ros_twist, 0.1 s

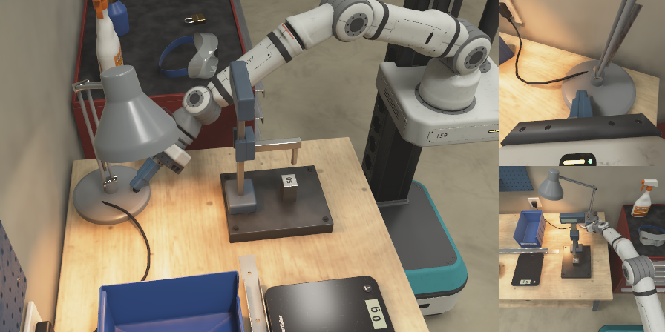R 336 -838 37, 45 -70 -55, -84 -54 0, 0. Camera 1222 -734 931, -71 12 -70, 14 99 2

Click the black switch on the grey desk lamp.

twist: {linear: {x: 0.000, y: -0.002, z: 0.028}, angular: {x: 0.00, y: 0.00, z: 0.00}}
gripper: {position: 0.000}
